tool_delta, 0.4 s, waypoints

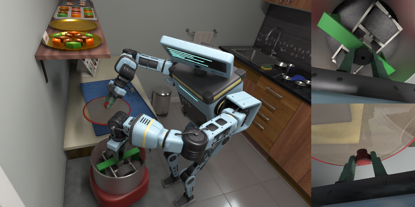R -202 622 832, -46 82 -34, 60 0 -80, 34. L -99 728 582, 0 100 0, -44 0 -90, 37. Base. Camera 870, 6 58 81, 99 -10 0

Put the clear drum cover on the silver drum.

R500500499500500500491 L500498501500500598490 B499500500
